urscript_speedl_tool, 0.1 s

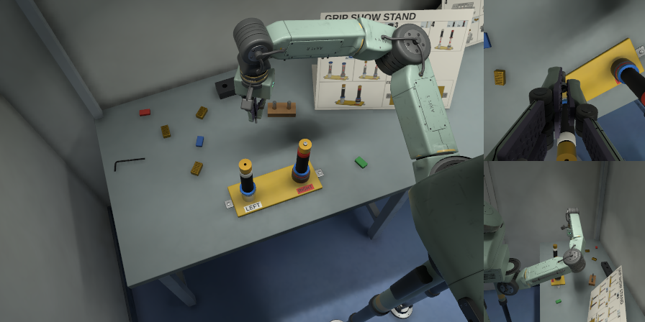R -16 854 604, 0 100 0, 97 0 -25, 4. Base. Camera 1893, -5 88 48, 100 6 0

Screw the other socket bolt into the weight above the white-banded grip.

speedl(in_tool([-0.242, 0.002, -0.087, 0.02, 0.03, -1.26]), a=5)
rq_move(255)
set_base([0.000, 0.000, 0.00])
